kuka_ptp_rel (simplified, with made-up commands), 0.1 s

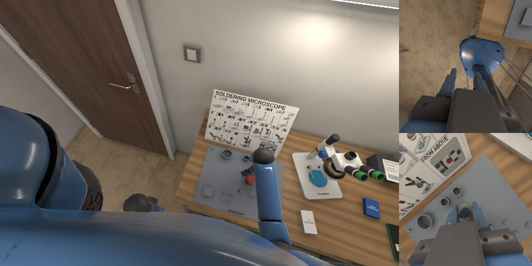R joints -15 0 93 -13 -79 44, 493 -160 104, 30 -16 -94, -47 -88 -1, 32. L joints 9 -52 136 0 -80 -9, 137 223 148, 5 0 -100, 0 -100 0, 42. Torso joints 831. Base. Camera 95 21 941, 49 15 -86, 30 -95 0

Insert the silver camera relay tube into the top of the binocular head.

R: PTP_REL {A1 2.61, A2 -0.16, A3 2.82, A4 0.66, A5 -1.72, A6 -3.74}
R: GRIP(23.6)
L: PTP_REL {A1 0.18, A2 -0.02, A3 0.00, A4 0.02, A5 0.03, A6 -0.18}
